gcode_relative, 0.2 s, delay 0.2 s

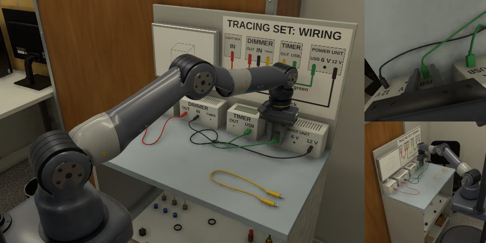R 682 -273 47, 1 0 -100, -1 100 0, 28. Base. Camera -305 -578 663, 72 50 -48, 55 -83 -3

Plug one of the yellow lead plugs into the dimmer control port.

G91 G1 X-26.5 Y-8.7 Z19.9 A0.0 B0.1 C-9.8 S28.1
